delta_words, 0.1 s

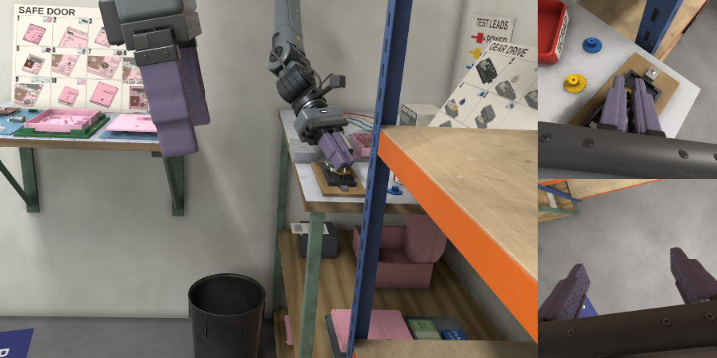R -68 110 441, 20 98 -1, 2 -1 -100, 94. L 158 292 939, 44 59 -68, -84 0 -54, 10. Base. Camera 1136, 2 34 94, 100 -5 0

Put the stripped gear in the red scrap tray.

L up 3 close 3 B500500500
